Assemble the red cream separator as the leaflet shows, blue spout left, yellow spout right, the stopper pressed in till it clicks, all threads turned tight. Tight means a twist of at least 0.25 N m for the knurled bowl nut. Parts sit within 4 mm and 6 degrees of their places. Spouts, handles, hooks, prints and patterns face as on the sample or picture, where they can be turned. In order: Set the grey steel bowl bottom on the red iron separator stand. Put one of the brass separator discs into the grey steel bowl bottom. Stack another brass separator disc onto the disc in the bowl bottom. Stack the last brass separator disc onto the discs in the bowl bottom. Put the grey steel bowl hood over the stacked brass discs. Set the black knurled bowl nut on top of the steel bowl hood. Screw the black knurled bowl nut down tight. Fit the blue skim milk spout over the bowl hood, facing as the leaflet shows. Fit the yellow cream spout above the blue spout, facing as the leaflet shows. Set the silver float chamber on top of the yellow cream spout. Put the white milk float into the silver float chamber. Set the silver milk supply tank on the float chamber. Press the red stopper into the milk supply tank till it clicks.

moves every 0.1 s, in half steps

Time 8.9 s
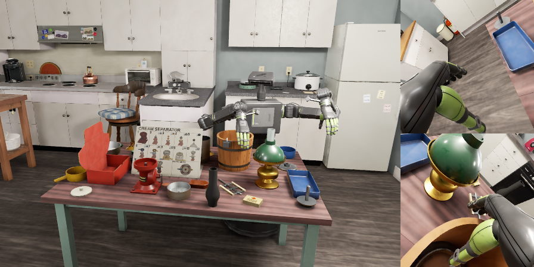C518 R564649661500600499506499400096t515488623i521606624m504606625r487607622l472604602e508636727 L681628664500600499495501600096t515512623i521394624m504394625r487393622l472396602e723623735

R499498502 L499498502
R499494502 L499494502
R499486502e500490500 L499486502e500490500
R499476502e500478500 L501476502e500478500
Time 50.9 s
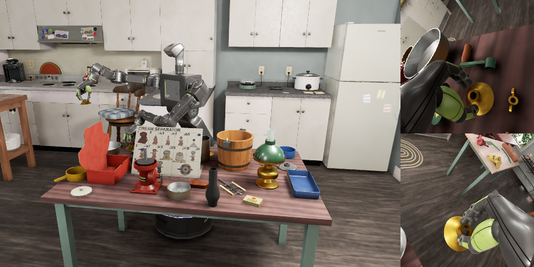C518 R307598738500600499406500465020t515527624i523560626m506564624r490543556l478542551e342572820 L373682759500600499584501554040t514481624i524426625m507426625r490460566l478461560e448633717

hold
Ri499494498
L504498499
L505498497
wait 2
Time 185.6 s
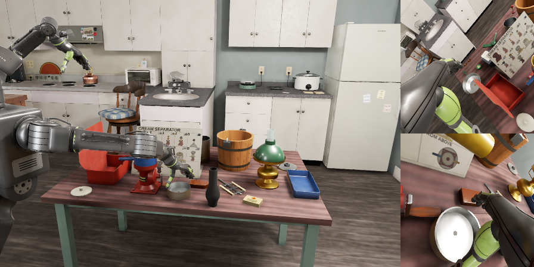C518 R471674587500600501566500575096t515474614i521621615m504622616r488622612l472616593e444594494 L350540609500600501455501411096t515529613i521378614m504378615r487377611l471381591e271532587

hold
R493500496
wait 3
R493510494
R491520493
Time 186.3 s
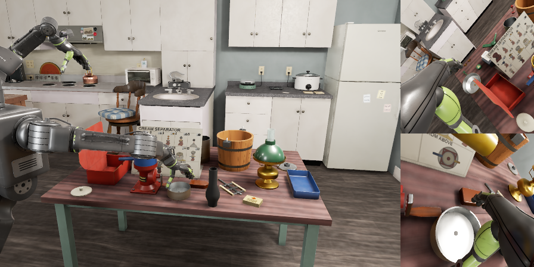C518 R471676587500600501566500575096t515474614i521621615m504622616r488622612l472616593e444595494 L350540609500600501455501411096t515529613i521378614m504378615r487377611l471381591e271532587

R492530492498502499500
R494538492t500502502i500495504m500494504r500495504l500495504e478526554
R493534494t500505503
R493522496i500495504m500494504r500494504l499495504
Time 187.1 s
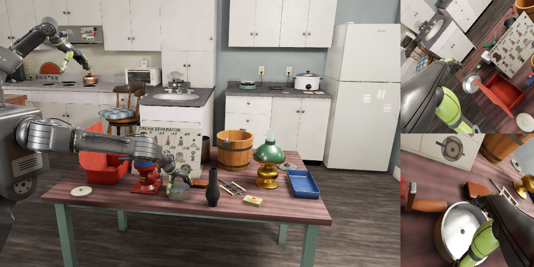C518 R471683587500600500567500574096t515479618i521612621m504610624r488610620l472601604e442598497 L350540609500600501455501411096t515529613i521378614m504378615r487377611l471381591e271532587

Rt500498500m500495502l500496502
Rt500502501i500496502m500499500r500496501l500503498
R493502494t500512503i500492503m500496500
Rt500523506i500487504m500494500
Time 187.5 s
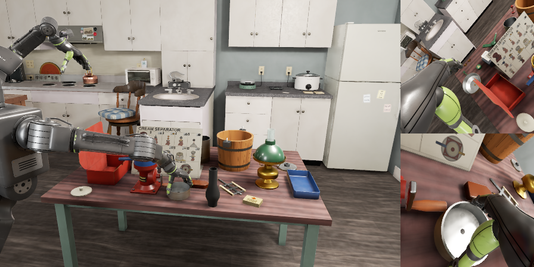C518 R471683587500600500567500574096t515482619i521611621m504609624r488607621l472603603e442598497 L350540609500600501455501411096t515529613i521378614m504378615r487377611l471381591e271532587

Rt500524505i499486504m500492501r500495501
Rt499520504m500490501r500493502
Rm500489502r500492502
R493500494t497518504i499485505r501492502
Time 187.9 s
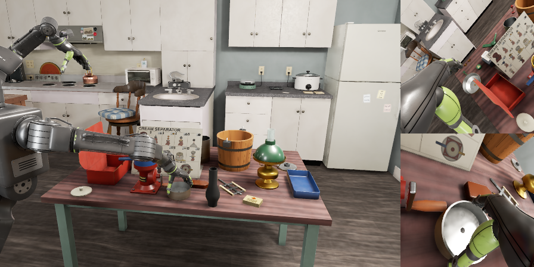C518 R471683587500600500567500574096t516485621i521611621m504610624r487607621l472603603e442598497 L350540609500600501455501411096t515529613i521378614m504378615r487377611l471381591e271532587

R493492494
R493476494501500498500
R496452493t496519503i500486504
R498434491
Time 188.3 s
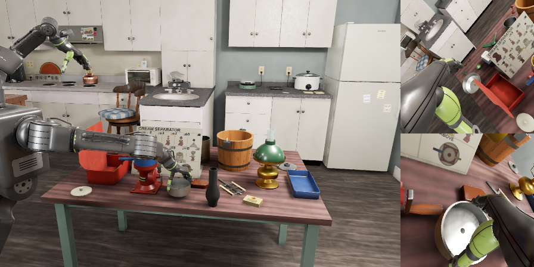C518 R471676587500600501567499574096t516484621i521611621m504610624r487607621l472603603e443596495 L350540609500600501455501411096t515529613i521378614m504378615r487377611l471381591e271532587

R505414489
R510402488500502500500e501466517
R511396489500504500500t495517503i499485505e500464521
R510396488e499470518
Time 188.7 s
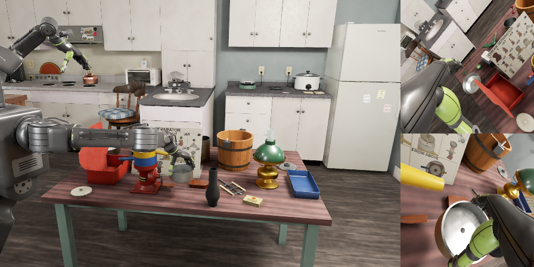C518 R474655585501600501568499573096t516485621i521612621m504610624r487607621l472603603e446587489 L350540609500600501455501411096t515529613i521378614m504378615r487377611l471381591e271532587

R505396491498502499500e497472526
R498396493e496472530
R481396503500502500500e493468540
R464404511t495516502m501488501r502491502
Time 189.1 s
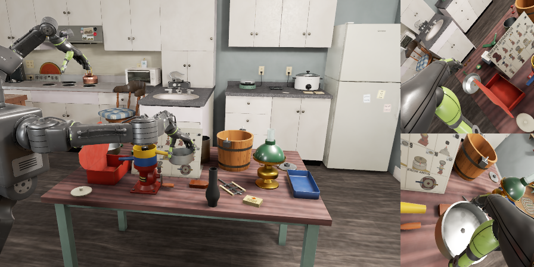C518 R473633585501600501569499572096t515484621i521612621m504610624r487607621l472603603e446578485 L350540609500600501455501411096t515529613i521378614m504378615r487377611l471381591e271532588

R447412520500502500500
R434420527500504500500
R422434532
R416444534
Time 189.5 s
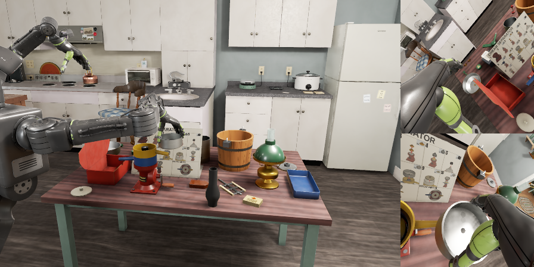C518 R461618591501600501571499571096t514485621i522612621m504610624r487607621l472603603e445572490 L350540609500600501455501411096t515529613i521378614m504378615r487377611l471381591e271532587

R411454537500502500500e475476590
R408460539e469474595
R406464540500502500500e465480596
R404476539e460486597
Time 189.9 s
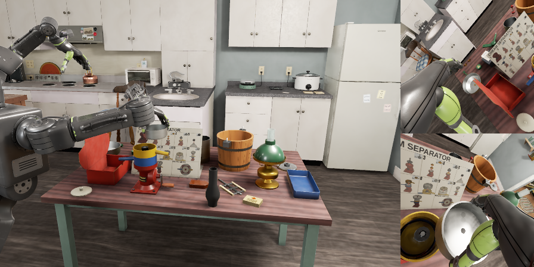C518 R439608601501600501572499570096t514485621i522611621m504610624r488607621l472603603e441566502 L350540609500600501455501411096t515529613i521378614m504378615r487377611l471381591e271532587

R411506535500502500500t496514503m501488502e459496594
R427536529
R456558517500502500500
R482566503
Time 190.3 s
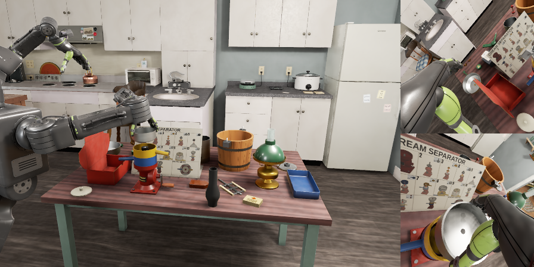C518 R426616607501600501573499569096t513483620i522610622m504609624r488606621l472603603e436566513 L350540609500600501455501411096t515529613i521378614m504378615r487377611l471381591e271532587

R497552495
R500534494t498516503
R497516495
hold
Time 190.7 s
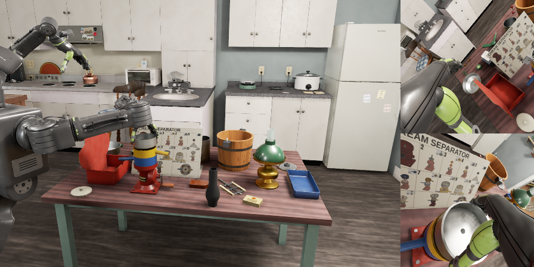C518 R427623607501600501573499569096t514483620i522611621m504610624r488606621l472603603e437570513 L350540609500600501455501411096t515529613i521378614m504378615r487377611l471381591e271532587

hold
R497500497t498515503i497486504
hold
hold
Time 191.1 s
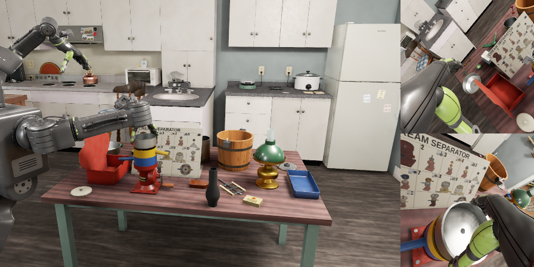C518 R427623607501600501573499569096t514483620i521611621m504609624r488606621l472603603e437570513 L350540609500600501455501411096t515529613i521378614m504378615r487377611l471381591e271532587

R497500495500502500500
R497502495
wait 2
Rt497514503r502491502
hold
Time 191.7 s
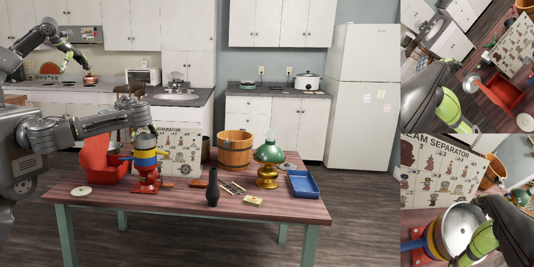C518 R427623607501600501573499568096t515483620i521611621m504609624r488606621l472603603e437570513 L350540609500600501455501411096t515529613i521378614m504378615r487377611l471381591e271532587

R497502497499500502500
R497506497
R497510497499500502500
R497514497499500502500
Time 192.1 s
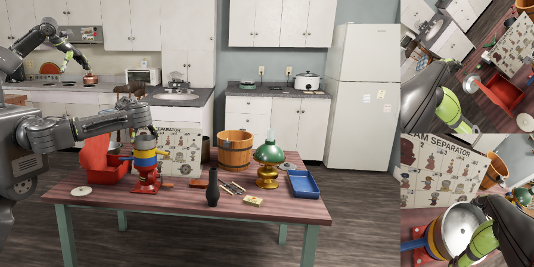C518 R427625607499600501573500568096t514483620i521610621m504609624r488606621l472603603e437571513 L350540609500600501455501411096t515529613i521378614m504378615r487377611l471381591e271532587

R497514497
R497512497
R495508496
R495504496
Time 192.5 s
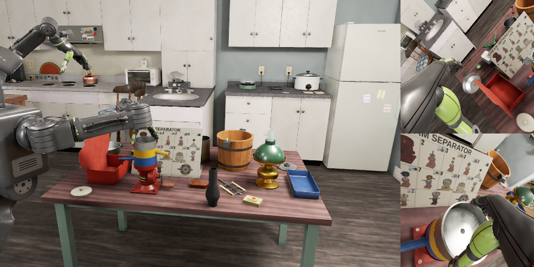C518 R427627607499600501573500568096t514483620i521610621m504609624r488606621l472603603e437572513 L350540609500600501455501411096t515529613i521378614m504378615r487377611l471381591e271532587

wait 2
Rt498511502i499490503m500492501r501493502
Rt499504501i500497501m500497500r500498501
Rt500499499i500501499m500501499r500501500l500501499
R497500495t499496497i500502498m500503498r500503499l500503498
Rt499495497i500504497m500505497r500505497l500506496
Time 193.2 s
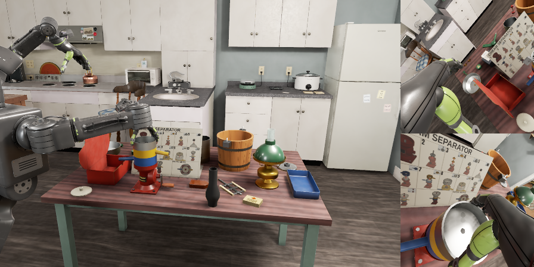C518 R427627607499600500573500568096t515480618i521613620m504612623r487609621l472605601e437572513 L350540609500600501455501411096t515529613i521378614m504378615r487377611l471381591e271532587

R497496497t502488493i500512492m500511492r501512492l500511492
R497486497t498492495i500509494m500510492r501509493l500511492
R493474496t499500500i500495504m500495503r500496502l500497502
R483460487t500512507i500488508m500488508r500490507l500489508e485486523
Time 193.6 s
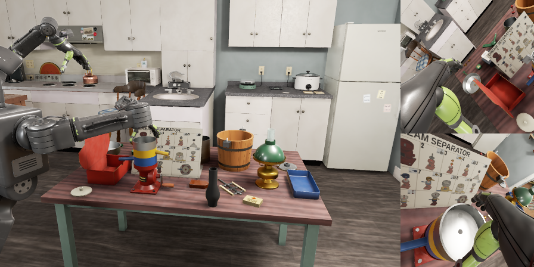C518 R426623606499600501573500568096t514473615i521618617m504617619r488614617l472611597e437571513 L350540609500600501455501411096t515529613i521378614m504378615r487377611l471381591e271532587

R469454477i500487508r500490506e486482521
R442464461t501510506i500487507m500487504r500488503l500490506e489488516
R420482446t500506503i500488504m500487502r500488501e488494520
R409496439t500514504i500490503m500489501r500488500l501495503e487498523
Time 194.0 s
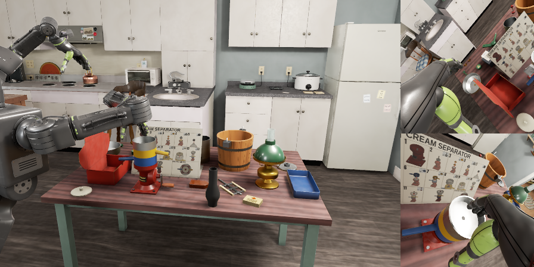C518 R414616597499600501573500568096t515486622i521601625m504600625r488598622l472599605e437566511 L350540609500600501455501411096t515529613i521378614m504378615r487377611l471381591e271532587

R405506438499502502500t500513503i500489501m500488500r500489500e486502527
R404516444t500510501i500488500m500488500r500488500l500498501e481506538
R404524450t500512500i500490500m500488500r500488500l500491504
R403538460498498499500t500510500i500490500m500488500r500488500l500491503
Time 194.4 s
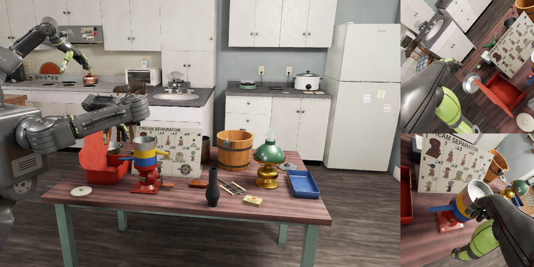C518 R394620586499600502574500567069t515502625i521587626m504585626r488583622l472593608e435565515 L350540609500600501455501411096t515529613i521378614m504378615r487377611l471381591e271532587

R407550470t500511500i500489500m500488500r500488500l500491502
R410562481t500511500i500490500m500488500r500489500l500488500
R413570490t500510500i500489500m500495500r500495500e448544573
R419578500t500510500i500494500m500495500r500497500l500495498e443544569
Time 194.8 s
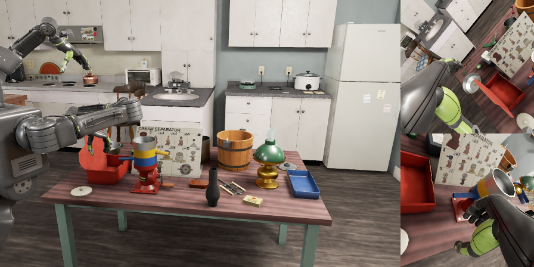C518 R375634583499600501573500568043t515515625i521574626m504573626r488572622l473578609e425571530 L350540609500600501455501411096t515529613i521378614m504378615r487377611l471381591e271532587

R427580509t500506500i500498500m500499500l500498499e446554560
R432584514500500500500t500505499i500495499m500496499l500495500e446562553
R437584518t500504500i500498500m500499500l500495500
R438586520501498498500t500507499i500495499m500498499
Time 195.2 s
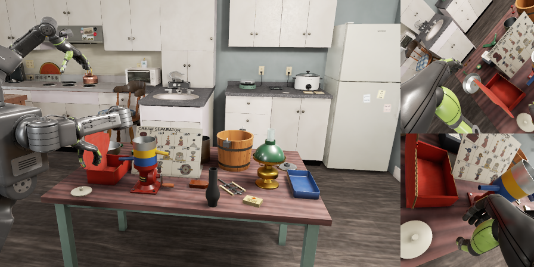C518 R362650587500600501574500568034t515521624i521570625m504570625r488571622l472574609e412582542 L350540609500600501455501411096t515529613i521378614m504378615r487377611l471381591e271531588

R440588521t501515497i500492498m500496499
R440586521t500501500i500501500m500500501e439562526
R443584519t500496501m500501501e440558521
R452576516e452568507
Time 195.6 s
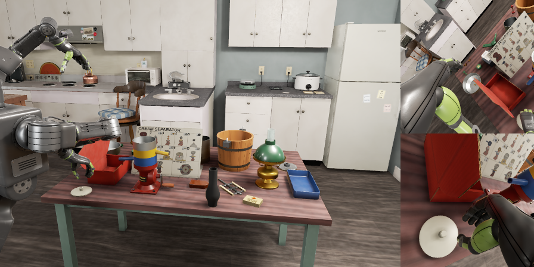C518 R350668592501600501573499568027t515527624i521569625m504569626r488571622l472573609e397595549 L350540609500600501455501411096t515529613i521378614m504378615r487377611l471381591e271532587

R464564509e467578493
R481548503e483566487
R494534498e493542488
R499518498e498520493
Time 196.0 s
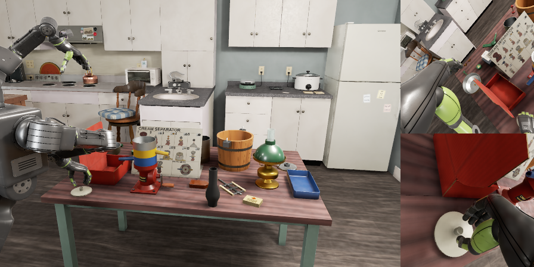C518 R345680594500600500573499568031t515524624i521570625m504570626r488571622l472573609e392608547 L350540609500600501455501411096t515529613i521378614m504378615r487377611l471381591e271532587

hold
hold
hold
R499512496e500520492
R499526496t500505500i500495500m500494500r500495500l500495500e500538484
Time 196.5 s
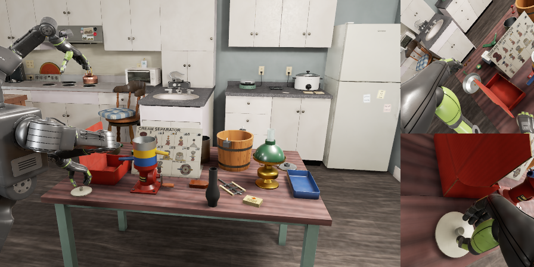C518 R344681595500600501573499568031t515524624i521570625m504570626r488571622l472573609e392610546 L350540609500600501455501411096t515529613i521378614m504378615r487377611l471381591e271532587

R500532494e497544481
R500528494t500505500i500495500m500494500r500495500l500495500e497540481
R501516496t500504500i500495500m500494500r500495500l500495500e499522489
R501506496t500504500i500495500m500494500r500495500l500495500e499508498
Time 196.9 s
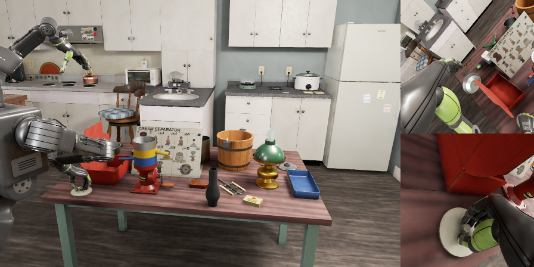C518 R344686594500600501573499568019t515529624i521564625m504563626r488565622l472567609e392618543 L350540609500600501455501411096t515529613i521378614m504378615r487377611l471381591e271532587

Rt500504500i500495500m500494500r500495500l500495500
Rt500504500i500495500m500494500r500495500l500495500
Rt500499500i500495500m500499499r500495500l500496500
Ri500494500r500495500l500495500
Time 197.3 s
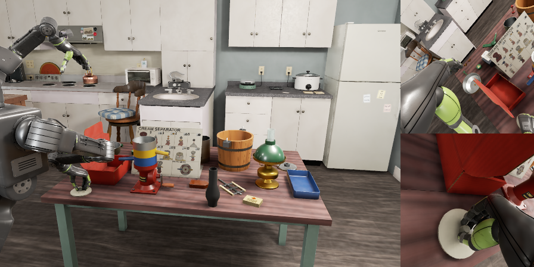C518 R345686595500600501573499568012t515531625i521558626m504558626r488558622l472560609e392618543 L350540609500600501455501411096t515529613i521378614m504378615r487377611l471381591e271532587

Rt500504499i500499500m500497499r500493500l500493500
Rt500510498i500498499m500496499
Rt501512497m500496499
R499500496t501511497i500496498
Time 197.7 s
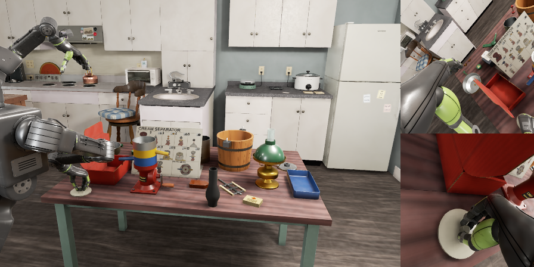C518 R344686594500600501573499568011t515532625i521558626m504557626r488552622l472554609e392618543 L350540609500600501455501411096t515529613i521378614m504378615r487377611l471381591e271532587

R499490496i499495498m500495498e503488505
R502478492e508476508
R514462487e523470507
R529448479t500510497m501495498
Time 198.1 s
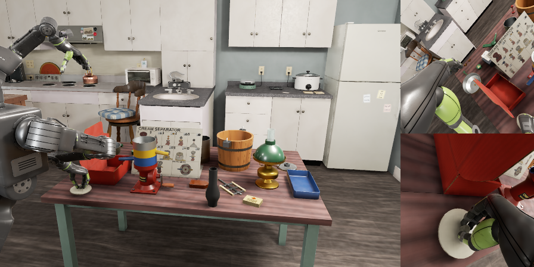C518 R346681593500600501573499568010t516533624i521558625m503557626r488551622l472553609e394614544 L350540609500600501455501411096t515529613i521378614m504378615r487377611l471381591e271532587

R544436469
R556432462
R564432458t500511497i500494498m501494498e576456474
R567434454498500499500t500513496e576454467
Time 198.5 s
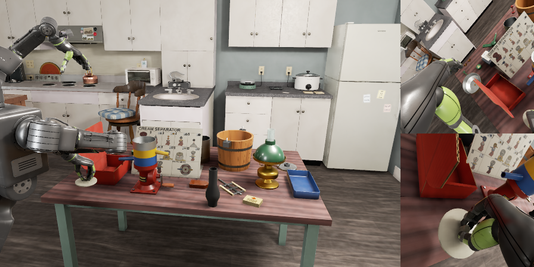C518 R357667587500600501573499568010t516533624i521558625m504557626r488551622l472553609e408607540 L350540609500600501455501411096t515529613i521378614m504378615r487377611l471381591e271532587

R567434454i500493497m500493497e576454459
R566436456e571456454
R568434459e568452449
R567432461i499494498
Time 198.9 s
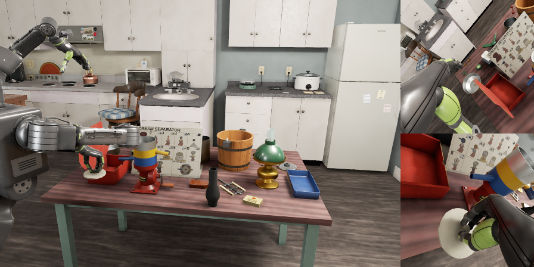C518 R373652578500600501573499568009t516533624i521557625m503557626r488551622l472553609e424597530 L350540609500600501455501411096t515529613i521378614m504378615r487377611l471381591e271532587

R567430469
R569430478
R568426488t499511497i500494498m501494497
R565424498t499509498i500495499
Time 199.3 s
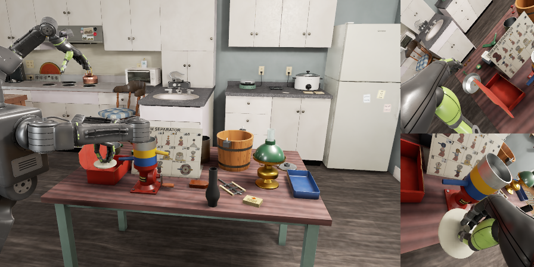C518 R388636573500600501573499568009t516533624i521557625m503557626r488551622l472553609e436586516 L350540609500600501455501411096t515529613i521378614m504378615r487377611l471381591e271532587

R566422510e528456454
R562424522i499496499e516462465
R559424533t499510497e507468481
R553428540e499470498
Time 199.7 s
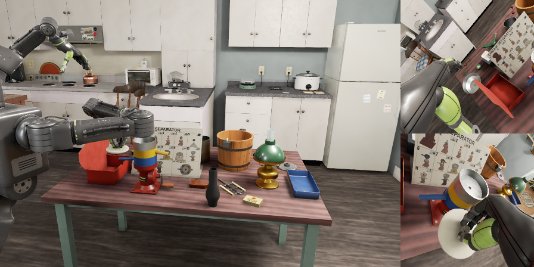C518 R403619578500600500573499569010t515532625i521557626m504557626r488551622l472553609e441577506 L350540609500600501455501411096t515529613i521378614m504378615r487377611l471381591e271531588

R551428548
R549430553
R548434559
R547438563
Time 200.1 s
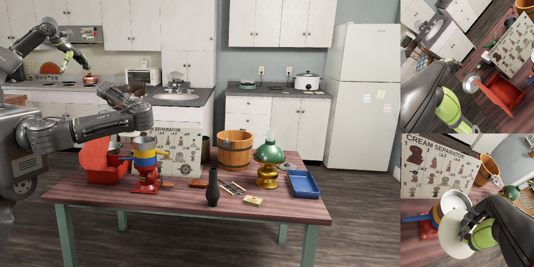C518 R415603590500600500573500569010t515532625i521557626m504557626r488551622l472553609e440570507 L350540609500600501455501411096t515529613i521378614m504378615r487377611l471381591e271532587

R550448566t500512496i500495498
R550468566t500513496
R538518550t500514496i500494498m501493497
R522566531t500513496
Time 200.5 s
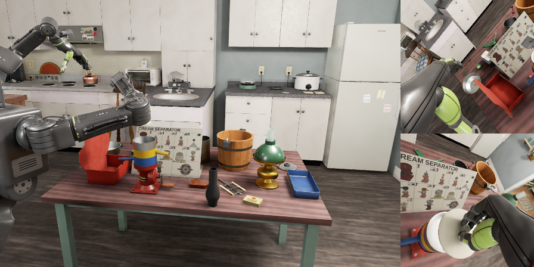C518 R425597604500600500573500569010t515533624i521557625m504557626r488551622l472553609e436568513 L350540609500600501455501411096t515529613i521378614m504378615r487377611l471381591e271532587

R511584513
R500574500
R495556495
R495534496
